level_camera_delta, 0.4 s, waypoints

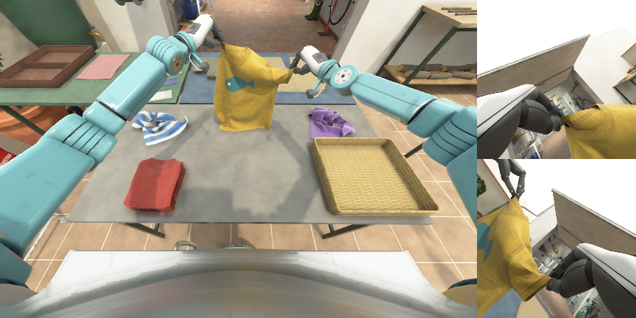R 210 308 627, -27 67 69, -32 -74 60, 0, tips 15 38 125, 22 49 125, 5 48 125. L -63 226 625, 43 61 67, -22 79 -57, 0, tips 14 -50 122, 23 -51 126, 4 -44 124. Base. Head 0 56. Camera 1432, 0 83 56, 100 0 0

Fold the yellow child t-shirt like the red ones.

R500550460500501500500t505538479i495474485m500489493 L500550450489507505500t506471481i494529485m501510494 B500500500 E501499
